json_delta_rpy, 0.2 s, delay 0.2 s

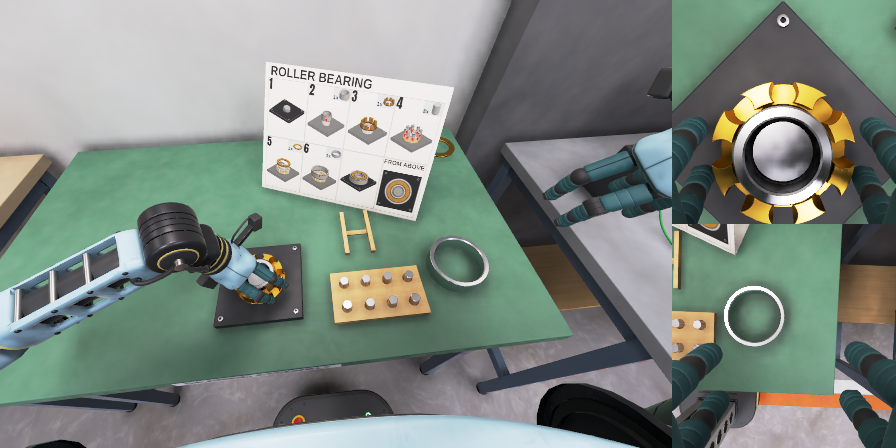R 322 -359 280, 31 2 -95, 6 -100 0, 78, tips 19 -48 131, 19 47 131, -19 47 131, -19 -47 131. L 377 129 50, 22 -22 -95, -70 -71 1, 98, tips 19 57 132, 19 -57 132, -19 -58 132, -19 57 132. Base. Camera 126 -7 539, 59 -5 -80, -9 -100 0

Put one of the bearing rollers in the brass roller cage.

{"left": {"position": {"x": -0.4, "y": -0.2, "z": 6.1}, "grip": 1.00}}
